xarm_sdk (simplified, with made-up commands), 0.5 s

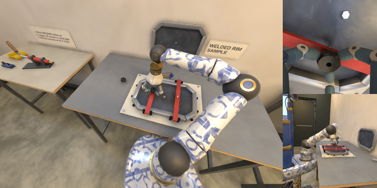R 430 -43 55, 0 0 -100, -80 60 0, 34, tips 0 -27 132, 21 10 132, -21 12 132. Base. Camera 14 133 561, 62 -15 -77, -24 -97 0
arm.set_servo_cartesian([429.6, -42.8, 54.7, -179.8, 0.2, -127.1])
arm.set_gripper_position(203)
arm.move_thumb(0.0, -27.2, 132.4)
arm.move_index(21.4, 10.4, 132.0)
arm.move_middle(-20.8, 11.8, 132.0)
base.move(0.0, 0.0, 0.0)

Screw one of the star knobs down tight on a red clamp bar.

arm.set_servo_cartesian([430.6, -43.9, 55.2, -180.0, 0.3, -162.3])
arm.set_gripper_position(113)
arm.move_thumb(0.0, -23.4, 130.5)
arm.move_index(9.4, 5.2, 125.5)
arm.move_middle(-9.9, 5.3, 125.5)
base.move(0.3, -0.1, 0.0)
